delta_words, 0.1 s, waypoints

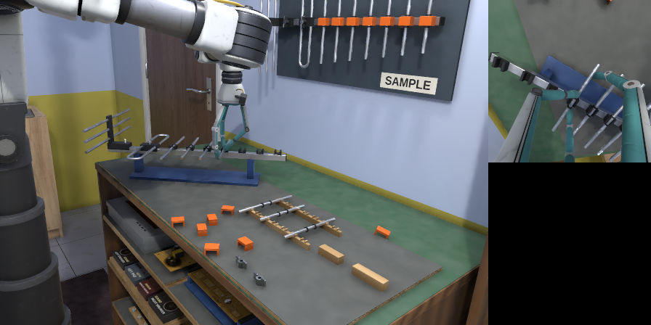R -34 346 1144, -1 100 0, -99 -1 11, 74, tips 0 17 188, 49 29 200, -49 28 200. Base. Camera 453, 1 32 95, 100 -2 0

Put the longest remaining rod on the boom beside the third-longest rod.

R left 1 down 3 tipaway 0 close 14t500507496i495492500m504492500 B500500500
